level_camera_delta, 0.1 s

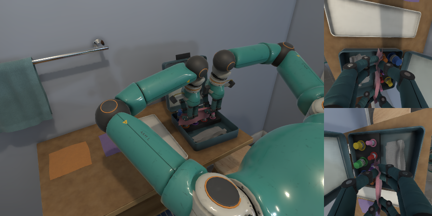R 165 475 728, -11 96 26, 39 29 -88, 0, tips 0 -7 143, 12 6 145, -12 6 145. L 71 474 687, -11 95 28, -39 -30 87, 0, tips 0 7 143, 12 -7 145, -12 -7 145. Camera 593, -3 54 84, 100 5 0

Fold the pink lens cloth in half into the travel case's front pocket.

R520504511503501501501t500502499i500498499m500498499 L520505511503501502500t500498499i500502500m500501500
